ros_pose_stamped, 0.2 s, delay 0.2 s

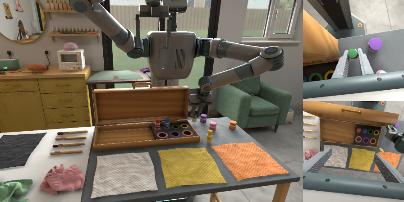R 405 -179 511, 0 0 -100, 0 100 0, 128. L 280 114 66, -42 0 -91, 0 100 0, 26. Base. Camera 1376 -341 600, -92 15 -36, 16 99 1
right_pose: {position: {x: 0.4051, y: -0.1790, z: 0.5109}, orientation: {x: 0.000, y: -1.000, z: 0.000, w: 0.001}}
right_gripper: {position: 0.1280}
left_pose: {position: {x: 0.2802, y: 0.1138, z: 0.0660}, orientation: {x: 0.002, y: -0.976, z: 0.002, w: 0.216}}
left_gripper: {position: 0.0265}
base: {forward: 0.0000, left: 0.0000, turn_left: 0.000}

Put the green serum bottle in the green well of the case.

right_pose: {position: {x: 0.4049, y: -0.1787, z: 0.5110}, orientation: {x: 0.000, y: -1.000, z: 0.000, w: 0.001}}
left_pose: {position: {x: 0.2848, y: 0.1138, z: 0.0781}, orientation: {x: 0.002, y: -0.976, z: 0.002, w: 0.217}}
left_gripper: {position: 0.0186}
base: {forward: 0.0001, left: 0.0000, turn_left: 0.000}
